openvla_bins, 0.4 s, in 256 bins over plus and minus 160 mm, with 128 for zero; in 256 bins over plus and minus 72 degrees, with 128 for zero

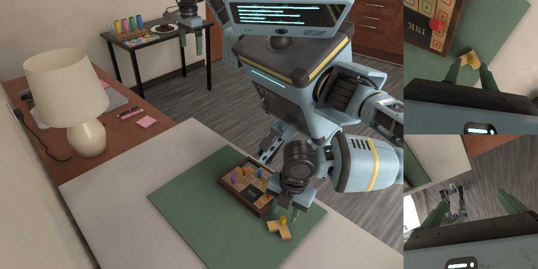R -42 -349 1040, 5 78 63, -54 -51 67, 110. L 232 221 727, 4 78 63, 80 35 -49, 40. Base. Camera 714, -5 -78 -63

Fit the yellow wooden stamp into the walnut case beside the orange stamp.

128 128 128 128 128 128 255 129 138 136 128 128 128 94 128 128 128
